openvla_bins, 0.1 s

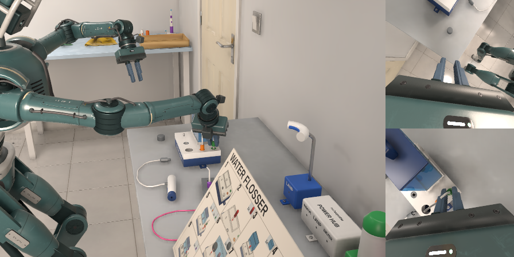R 71 46 1440, 15 61 78, 95 12 -29, 13. L -223 -198 1679, 25 97 1, -84 22 -50, 21. Base. Camera 696, -1 -92 -40

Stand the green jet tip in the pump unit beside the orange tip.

128 130 129 128 128 128 23 128 128 128 128 128 128 49 128 128 128
